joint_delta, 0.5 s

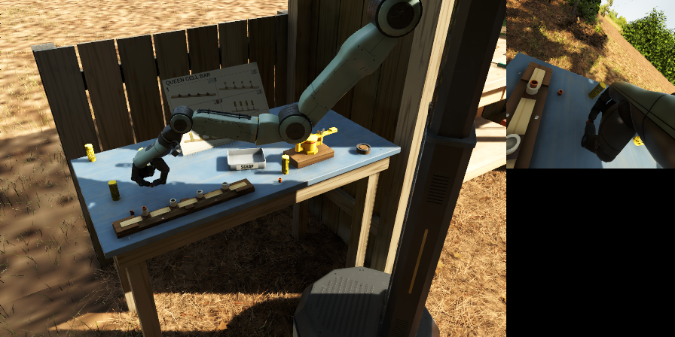R joints -21 32 68 1 -62 -2, 739 278 884, 1 0 -100, 92 39 1, 0, tips 22 41 128, 25 67 130, 8 53 78, -14 50 69. Torso joints 702. Base. Camera -4 1171 1641, 33 -78 -53, -93 -38 -2

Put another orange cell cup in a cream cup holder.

R439418697501379503499t500503498i501497498m500500500r500500500 B500500500
